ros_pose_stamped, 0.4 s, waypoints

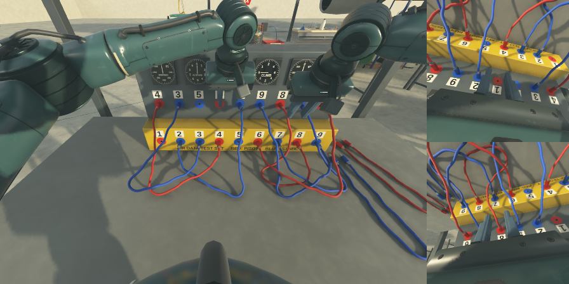R 504 -229 230, 42 -1 -91, 1 100 0, 28. L 550 -39 239, 42 -1 -91, 2 100 0, 28. Base. Head 0 40. Camera 115 0 449, 77 0 -64, 0 -100 0
right_pose: {position: {x: 0.5036, y: -0.2289, z: 0.2299}, orientation: {x: 0.005, y: 0.976, z: -0.003, w: 0.216}}
right_gripper: {position: 0.0279}
left_pose: {position: {x: 0.5497, y: -0.0392, z: 0.2392}, orientation: {x: 0.007, y: 0.976, z: -0.003, w: 0.217}}
left_gripper: {position: 0.0278}
base: {forward: 0.0000, left: 0.0000, turn_left: 0.000}
head: {pan: 0.001, tilt: 0.691}

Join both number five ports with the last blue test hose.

right_pose: {position: {x: 0.5035, y: -0.2287, z: 0.2301}, orientation: {x: 0.009, y: 0.976, z: -0.002, w: 0.220}}
left_pose: {position: {x: 0.5499, y: -0.0392, z: 0.2388}, orientation: {x: 0.005, y: 0.976, z: -0.004, w: 0.218}}
base: {forward: -0.0007, left: -0.0682, turn_left: 0.000}
head: {pan: 0.000, tilt: 0.690}
